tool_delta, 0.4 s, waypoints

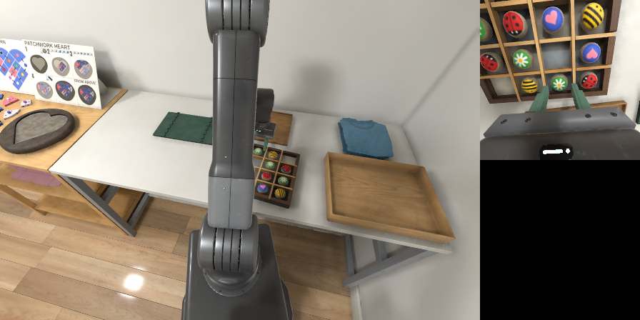R 78 636 603, 0 100 0, -95 0 32, 45. Base. Camera 1513, 0 77 64, 100 0 0

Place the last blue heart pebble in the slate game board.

R360565486500500450500 B500500500
